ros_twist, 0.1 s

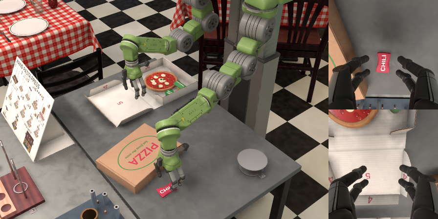R 471 -170 96, 0 0 -100, 0 100 0, 75, tips 18 -45 147, 18 45 147, -18 45 147, -18 -45 147. L 641 347 57, 0 0 -100, 0 100 0, 64, tips 19 40 147, 18 -40 147, -18 -40 147, -18 40 147. Base. Camera 1223 1195 1241, -43 -64 -63, -81 58 -3

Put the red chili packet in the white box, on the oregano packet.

right_twist: {linear: {x: 0.000, y: 0.000, z: 0.000}, angular: {x: 0.00, y: 0.00, z: 0.00}}
right_gripper: {position: 0.075}
right_thumb: {thumb_x: 0.000, thumb_y: 0.000, thumb_z: 0.000}
right_index: {index_x: 0.000, index_y: 0.000, index_z: 0.000}
right_middle: {middle_x: 0.000, middle_y: 0.000, middle_z: 0.000}
right_ring: {ring_x: 0.000, ring_y: 0.000, ring_z: 0.000}
left_twist: {linear: {x: 0.000, y: -0.002, z: -0.099}, angular: {x: 0.00, y: 0.00, z: 0.00}}
left_gripper: {position: 0.056}
left_thumb: {thumb_x: 0.000, thumb_y: -0.018, thumb_z: 0.000}
left_index: {index_x: 0.000, index_y: 0.018, index_z: 0.001}
left_middle: {middle_x: 0.000, middle_y: 0.018, middle_z: 0.000}
left_ring: {ring_x: 0.000, ring_y: -0.020, ring_z: 0.000}
cmd_vel: {linear: {x: 0.000, y: 0.000}, angular: {z: 0.00}}
